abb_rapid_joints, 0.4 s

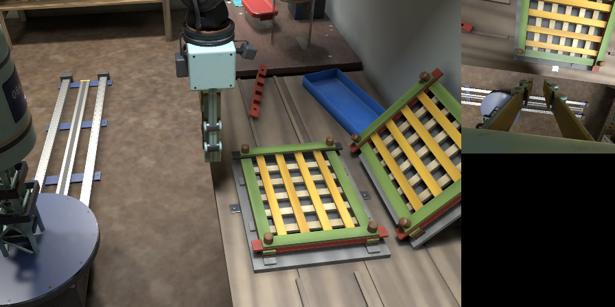R joints 32 41 113 -2 26 -31, 622 -381 115, -1 -1 -100, 0 -100 1, 32. Torso joints 165. Camera 563 -1142 706, 10 77 -63, 99 -13 -1
MoveAbsJ [32.4,41.5,113.0,-1.8,26.0,-30.9], vmax, fine, tool0;
g_MoveTo 31.6;
Set_torso [165.0];

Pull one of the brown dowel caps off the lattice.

MoveAbsJ [26.2,44.4,108.5,0.3,27.0,-26.6], vmax, fine, tool0;
